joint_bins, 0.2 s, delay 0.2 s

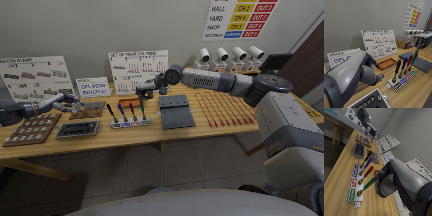R joints 84 32 -88 97 98 -36 -10, 544 49 175, 2 30 -95, 34 89 29, 0, tips 21 44 80, 17 49 125, 6 44 74, -10 40 66, -23 39 59. L joints 104 82 -123 92 -8 40 130, 534 353 173, 3 -73 -68, -92 24 -30, 10, tips 15 -29 124, 15 -64 125, 7 -44 74, -10 -40 66, -21 -39 60. Torso joints 646. Base. Head -7 49. Camera 127 -9 575, 66 -8 -75, -12 -99 0

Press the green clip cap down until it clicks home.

127 128 128 127 128 128 127 0 128 128 128 128 127 128 128 128 128 128 128 128 128 128 128 128 128 128 128 128 128 128 27 128 128 128 128 128 128 128 128 128 128 128 128 128 128 128 128 128 128 128 128 128
